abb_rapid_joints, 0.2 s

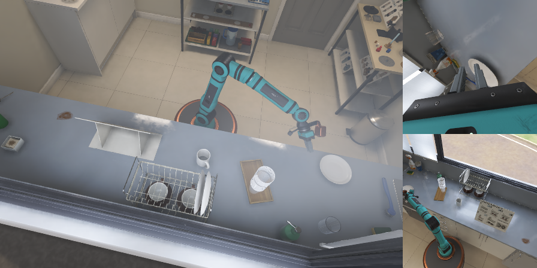R joints -73 3 101 -47 35 -12, 383 712 116, 61 54 -57, -61 -14 -78, 20. Base. Camera 1196 179 1329, -51 -9 -86, -27 96 6
MoveAbsJ [-72.6,2.7,100.9,-47.4,35.2,-12.1], vmax, fine, tool0;
g_MoveTo 20.3;
Set_base [0.0,0.0,0.0];

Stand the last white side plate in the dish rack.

MoveAbsJ [-77.7,7.7,99.2,-56.2,35.0,-11.9], vmax, fine, tool0;
